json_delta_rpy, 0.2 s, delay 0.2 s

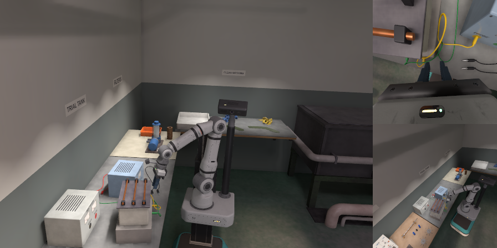R 250 -278 158, 13 -24 -96, -89 -46 -1, 25. Base. Camera 1695 119 1048, -94 -14 -31, -16 99 4

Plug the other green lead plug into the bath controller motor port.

{"arm": {"position": {"x": 5.1, "y": -51.9, "z": 5.8}, "rotation": {"roll": -0.5, "pitch": -0.3, "yaw": 1.8}, "grip": 0.26}}
